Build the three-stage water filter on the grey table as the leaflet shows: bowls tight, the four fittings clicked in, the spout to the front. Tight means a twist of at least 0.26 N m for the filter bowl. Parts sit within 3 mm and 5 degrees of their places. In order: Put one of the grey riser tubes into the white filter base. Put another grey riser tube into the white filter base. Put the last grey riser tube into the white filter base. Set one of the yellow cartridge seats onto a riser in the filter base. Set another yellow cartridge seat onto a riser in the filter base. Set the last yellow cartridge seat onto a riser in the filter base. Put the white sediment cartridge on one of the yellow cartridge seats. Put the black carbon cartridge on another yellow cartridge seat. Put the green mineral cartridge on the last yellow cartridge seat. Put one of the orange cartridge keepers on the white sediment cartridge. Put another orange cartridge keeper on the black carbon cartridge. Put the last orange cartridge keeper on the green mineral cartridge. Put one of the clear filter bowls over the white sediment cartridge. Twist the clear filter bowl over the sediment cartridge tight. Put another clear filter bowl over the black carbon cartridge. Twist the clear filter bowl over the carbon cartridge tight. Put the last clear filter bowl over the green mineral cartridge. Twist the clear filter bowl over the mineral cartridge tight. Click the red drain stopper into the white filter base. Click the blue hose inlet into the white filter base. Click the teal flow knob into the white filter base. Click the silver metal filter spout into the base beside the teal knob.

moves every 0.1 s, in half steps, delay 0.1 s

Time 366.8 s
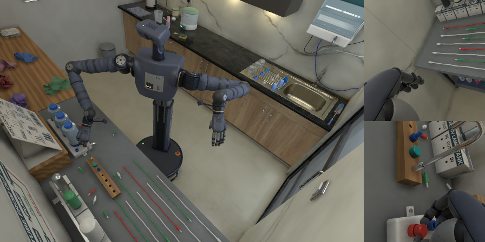C548 R365792454466594497508500400011t514529624i515565625m507545563r490543556l478541551e344702537 L564715425500600500492500600096t515512623i521394624m504394625r487393622l472396602e617691505

R500476498t500497500i500501500m500499503r500499502l500499502
R500476498t501497500i500501500m500499507r500497503l500499504
R500486500m500498507r500498506l500499503
R500496500m500500505r500499503l501499505
Rm499501504r500500502
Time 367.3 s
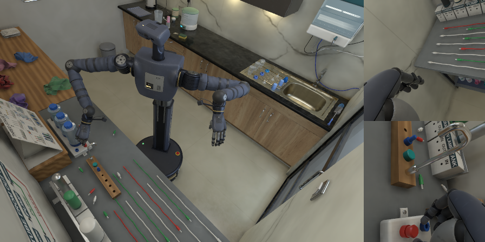C548 R365788454466594497508500400014t515526624i515567625m507543569r490540561l478540555e344700538 L564715425500600500492500600096t515512623i521394624m504394625r487393622l472396602e616691505

Rm499501503r500500502l501499504
Rt500504500i500496500m500500504r500500505
hold
Rt500504500i500495500
Rt500504500i500495500
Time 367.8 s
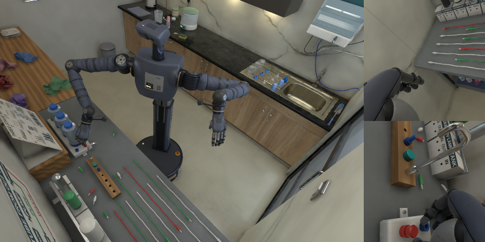C548 R365788453466594497508500400009t515529624i515564625m507543574r490540566l479539559e344700538 L564715425500600500492500600096t515512623i521394624m504394625r487393622l472396602e616691505

Ri500495500
Rt500503500i501495500
Rt500503500i501495500
Rt500504500
Rt500504500i500498500
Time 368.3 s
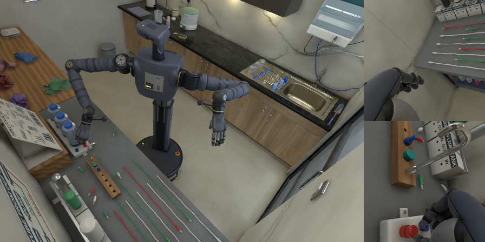C548 R365788453466594497508500400001t515534624i516557626m507543575r490540566l479539559e344700538 L564715425500600500492500600096t515512623i521394624m504394625r487393622l472396602e616691505

Rt500501499i500497499
Rt501509497i502490496m500500498r500500498l500500499
R500506500t500502499i500498499m500500499r500499500l500500501
R500514500t501508498i501493498m500500498r500500499l500500499
R500516500t500501500i499500500m500500497r500500497l501500497
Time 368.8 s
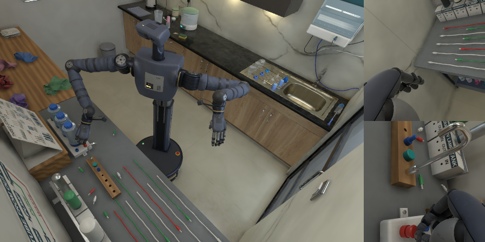C548 R365789453466594497508500400000t516539623i517552624m507543573r490540565l479539559e344701538 L564715425500600500492500600096t515512623i521394624m504394625r487393622l472396602e616691505

R500518502t500504499i500496499r500500497l501500497
R498524504t500503499i500498499m500500497r500500497
R498528504r500501498l500501499
hold
R498528506t501505499
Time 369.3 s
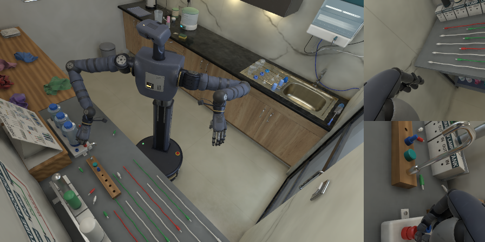C548 R365789453465594496508498400000t515537623i517550623m507543569r490541561l479540556e344701537 L565715425500600500492500600096t515512623i521394624m504394625r487393622l472396602e616691505

hold
hold
R498512506t501504499i500501501r500500501
R498496506t501498500i499508502m500500502r500500502l500500502
R498476504t500490501i498514502r500500503
R500454498500502500500t500488501i498515501m500500502
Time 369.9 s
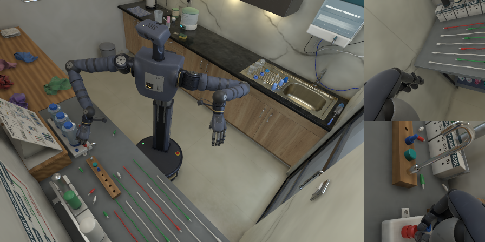C548 R365787453466594497508500400000t515535624i516557625m507543571r490541563l479540557e344700539 L564715425500600500492500600096t515512623i521394624m504394625r487393622l472396602e617691505

R508432488500506500500m500500502r500500502l500500502
R516416476500510500500m499500502r500500502
R526416458500514500500m499500502e498488466
R534422444502518500500l500499501e502494434
R538426438502522500500m500500501
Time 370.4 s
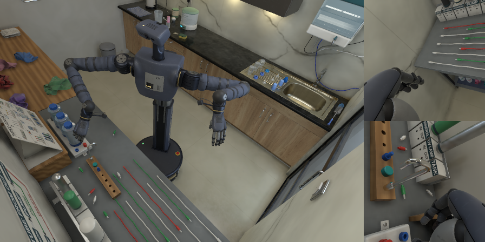C548 R371766445466594501497500400014t515526624i515567625m506543574r490541566l478540559e344696532 L564715425500600500492500600096t515512623i521394624m504394625r487393622l472396602e617691505

R542428438500522500500
R548436434500524502500
R554450428500528502500
R558476424500528500500
R558500426500528500500e554510386
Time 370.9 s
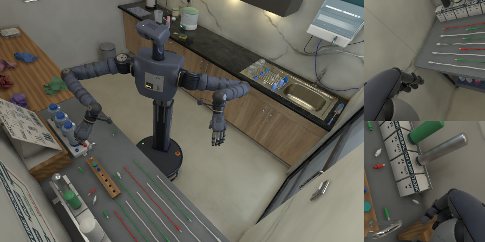C548 R384752426467594509473500404014t515526624i515567625m506543574r490541566l478539560e351698504 L564715425500600500492500600096t515512623i521394624m504394625r487393622l472396602e617691505

R552526436500524500500e556516404
R546550446500520502500
R538574458500516500500
R534586464498514500500
R530592468498512500500
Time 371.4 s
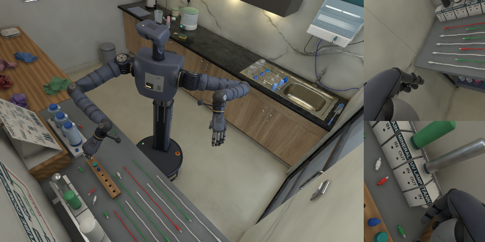C548 R397767412470594516455501411014t515526624i515567625m506543574r490541566l478539560e367708484 L564715425500600500492500600096t515512623i521394624m504394625r487393622l472396602e616691505

R526588472498510500500
R518574482498508500500e540534478
R510556490
R504530496
R500510500500500500500
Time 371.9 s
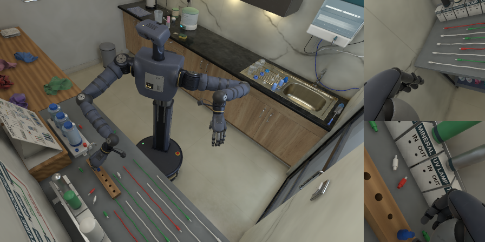C548 R402785407471594517450500414014t515526624i515567625m506543574r490541566l478539560e376716479 L564715425500600500492500600096t515512623i521394624m504394625r487393622l472396602e616691505

R498500502
hold
hold
R500500500
R498506502
R496516502
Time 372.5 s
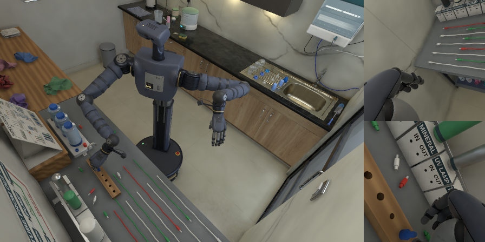C548 R401786408471594517449500414014t515526624i515567625m506543574r490541566l478539560e376717479 L564715425500600500492500600096t515512623i521394624m504394625r487393622l472396602e616691505

R492524504
R492526504
R492526504
R492524506
R494518504
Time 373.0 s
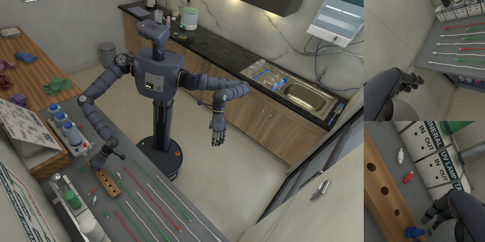C548 R399792409471594518449500414014t515526624i515567625m506543574r490541566l478539560e376720481 L564715425500600500492500600096t515512623i521394624m504394625r487393622l472396602e616691505

hold
hold
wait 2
Rt500505500i500497500
Ri500496500
R502500500t500505500i500496500
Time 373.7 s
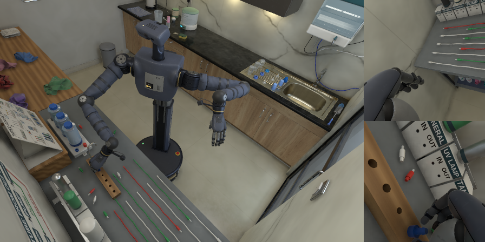C548 R399793409471594517449500414009t515530625i515565625m506543574r490541566l478539560e376720481 L564715425500600500492500600096t515512623i521394624m504394625r487393622l472396602e616691505

Rt500505500i501496500
Rt500504500i501496500
Rt499505500i500496500
Rt500505500i500496500
Rt500505500i500496500
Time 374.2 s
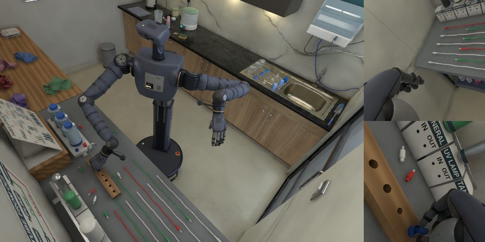C548 R399793409471594517449500414001t515535625i516560625m506543574r490541566l478539560e377720481 L564715425500600500492500600096t515512623i521394624m504394625r487393622l472396602e616691505

Rt500502499i500498499
Rt501506498i501494498m500500499r500500499l501500499
Rt501510496i502490496m500500497r500500497l501500497
Rt501511496i502489496
R500496502t501511496m500500497r500500497l501500497
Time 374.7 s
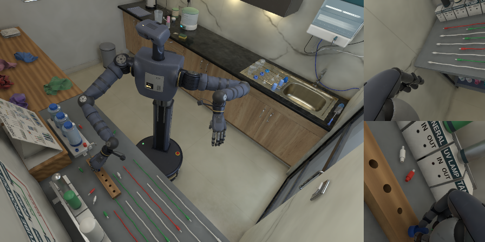C548 R399793409471594517449500414000t515537624i516558625m506544572r490541564l479539558e377720481 L564715425500600500492500600096t515512623i521394624m504394625r487393622l472396602e616691505

R500478502t501509497i501492497m500500497r500500497l501501497
R498456500t501506499i500496499m500500497
R492430502t501504499i500497499m500500497r500500497l500500498e476462500
R486408506m500500497r499501498l500501499e468450504
R472400514i501496499e460450516
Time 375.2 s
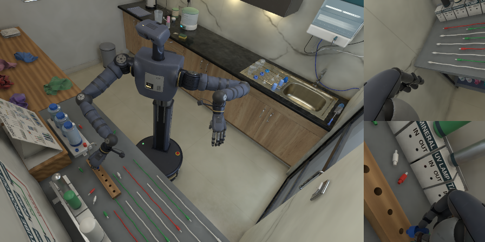C548 R398781409471594517449500414000t514538624i516558625m506544568r491541560l479540554e371713482 L564715425500600500492500600096t515512623i521394624m504394625r487393622l472396602e616691505

R460402520t502506498i501494498m500500498l500501499e456448524
R454404524t502507498i501493498r500501499
R454406526t502508497i501492497m500501498r500501498l500501498
R450422530t501510497i501491497m500501498r500501498
R446442532t501511497i501490497m500501498r500501498
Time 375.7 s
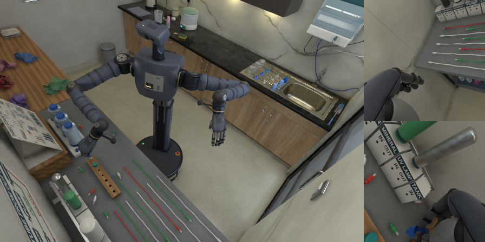C548 R385753416471594517449500414000t515538624i516557625m506545565r490542557l478541552e359700491 L564715425500600500492500600096t515512623i521394624m504394625r487393622l472396602e616691505

R440480540t501509497i501492498m500500498l500500499
R436516546t502505499i501496499m500500499
R436550550t502504499i501497499m500499501r500500501l500500501e468504566
R440568550m500499502r500499502l501499502
R444578552m500499503
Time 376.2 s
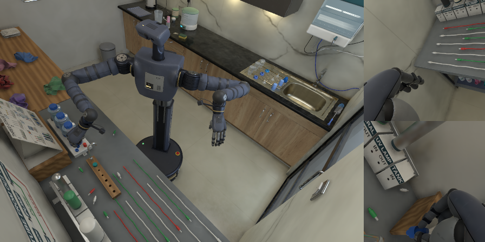C548 R370757427471594517449500414000t515538624i516558625m506545564r490543557l478542552e350700508 L564715425500600500492500600096t515512623i521394624m504394625r487393622l472396602e616691505

R446578552
R450580552
R456578550
R470570536
R482556520
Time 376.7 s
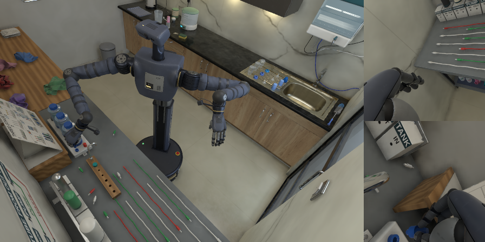C548 R356780442471594518449500414000t515538624i516558625m506544566r490542558l479541553e347705521 L564715425500600500492500600096t515512623i521394624m504394625r487393622l472396602e616691505

R494532508e500504502
hold
hold
hold
hold
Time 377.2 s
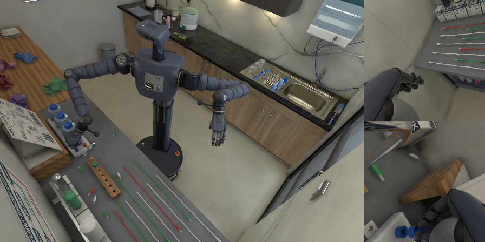C548 R355784443471594517449500414000t515538624i516558625m506544566r490542558l479541553e347705521 L564715425500600500492500600096t515512623i521394624m504394625r487393622l472396602e616691505

R498500500
R500502500
R502508500
R502510500
R502510500
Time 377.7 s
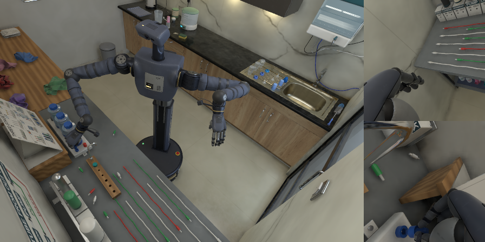C548 R355786443471594517449500414000t515538624i516558625m506544566r490542558l479541553e347706521 L564715425500600500492500600096t515512623i521394624m504394625r487393622l472396602e616691505

R502512500
R500512500
R500510500
R500510500
R500512500
